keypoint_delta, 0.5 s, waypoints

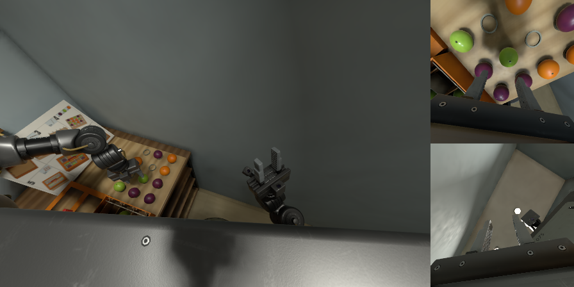R 122 299 158, -29 -94 19, -84 15 -51, 40. L -385 663 247, 0 100 -1, 89 0 45, 55. Base. Camera 781, 0 83 56, 100 0 0

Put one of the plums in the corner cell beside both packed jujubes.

R500500501 L546516675499500500499500500 B500500500
